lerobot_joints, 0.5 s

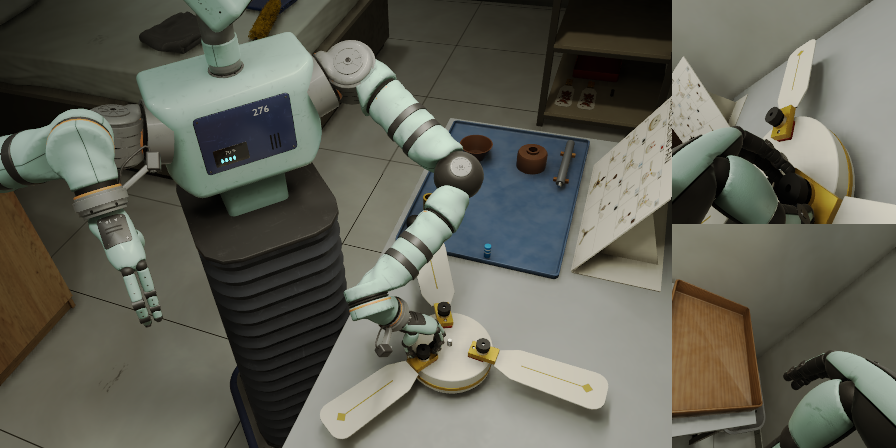R joints 99 79 -64 109 118 -101 85, 472 -241 1335, 0 0 -100, 100 0 0, 81, tips 13 -10 103, 18 89 104, 3 90 105. L joints 63 34 -85 89 99 -130 -158, 436 185 900, 0 0 -100, -13 -99 0, 30, tips 13 -18 104, 18 -61 106, 4 -60 105. Torso joints 372. Base. Camera 1104 -167 1938, -71 22 -67, 38 92 -10
{"right_j1.pos": 99.3, "right_j2.pos": 79.2, "right_j3.pos": -63.9, "right_j4.pos": 108.7, "right_j5.pos": 117.6, "right_j6.pos": -101.2, "right_j7.pos": 85.1, "right_grip.pos": 100, "right_thumb_x.pos": 12.6, "right_thumb_y.pos": -10.3, "right_thumb_z.pos": 103.3, "right_index_x.pos": 17.8, "right_index_y.pos": 89.0, "right_index_z.pos": 104.3, "right_middle_x.pos": 3.4, "right_middle_y.pos": 89.6, "right_middle_z.pos": 105.3, "left_j1.pos": 62.8, "left_j2.pos": 33.8, "left_j3.pos": -84.9, "left_j4.pos": 88.8, "left_j5.pos": 99.4, "left_j6.pos": -130.0, "left_j7.pos": -158.2, "left_grip.pos": 37, "left_thumb_x.pos": 13.3, "left_thumb_y.pos": -17.7, "left_thumb_z.pos": 104.1, "left_index_x.pos": 18.0, "left_index_y.pos": -60.7, "left_index_z.pos": 105.6, "left_middle_x.pos": 3.6, "left_middle_y.pos": -60.2, "left_middle_z.pos": 104.9, "t1.pos": 371.9, "forward.pos": 0.0, "left.pos": 0.0, "turn_left.pos": 0.0}

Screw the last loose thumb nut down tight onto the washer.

{"right_j1.pos": 99.3, "right_j2.pos": 79.2, "right_j3.pos": -63.9, "right_j4.pos": 108.7, "right_j5.pos": 117.6, "right_j6.pos": -101.2, "right_j7.pos": 85.1, "right_grip.pos": 100, "right_thumb_x.pos": 12.6, "right_thumb_y.pos": -10.3, "right_thumb_z.pos": 103.3, "right_index_x.pos": 17.8, "right_index_y.pos": 89.0, "right_index_z.pos": 104.3, "right_middle_x.pos": 3.4, "right_middle_y.pos": 89.6, "right_middle_z.pos": 105.3, "left_j1.pos": 62.9, "left_j2.pos": 33.6, "left_j3.pos": -85.0, "left_j4.pos": 88.8, "left_j5.pos": 99.6, "left_j6.pos": -130.1, "left_j7.pos": -158.0, "left_grip.pos": 44, "left_thumb_x.pos": 12.4, "left_thumb_y.pos": -15.4, "left_thumb_z.pos": 104.1, "left_index_x.pos": 18.0, "left_index_y.pos": -63.2, "left_index_z.pos": 105.5, "left_middle_x.pos": 3.6, "left_middle_y.pos": -62.8, "left_middle_z.pos": 105.6, "t1.pos": 371.9, "forward.pos": 0.0, "left.pos": 0.0, "turn_left.pos": 0.0}
